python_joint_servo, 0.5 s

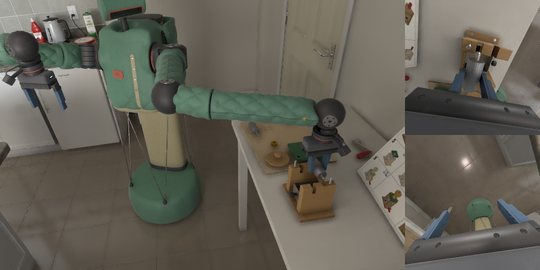R joints 113 29 -87 104 -68 98 -103, 685 2 360, 0 0 -100, 0 -100 0, 110. L joints 99 14 91 77 81 89 111, 624 914 152, -1 0 -100, 37 -93 0, 33. Torso joints 599. Base. Camera 1396 777 824, -77 -25 -58, -25 97 -8
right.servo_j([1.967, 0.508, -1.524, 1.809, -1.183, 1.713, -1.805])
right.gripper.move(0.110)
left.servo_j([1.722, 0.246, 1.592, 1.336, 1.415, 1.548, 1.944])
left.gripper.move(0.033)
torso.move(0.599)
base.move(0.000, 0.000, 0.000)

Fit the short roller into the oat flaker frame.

left.servo_j([1.718, 0.253, 1.598, 1.317, 1.424, 1.542, 1.958])
left.gripper.move(0.020)
